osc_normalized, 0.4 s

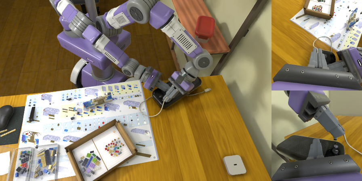R 121 606 64, -10 97 -20, 99 10 0, 0. L 184 621 93, 57 -22 -79, -36 -93 0, 5. Camera 582 709 782, -43 -29 -85, -56 83 1

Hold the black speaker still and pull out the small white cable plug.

[0.000, 0.000, 0.000, 0.000, 0.000, 0.000, 1.00, 0.000, 0.001, 0.061, 0.000, 0.000, 0.000, 1.00]
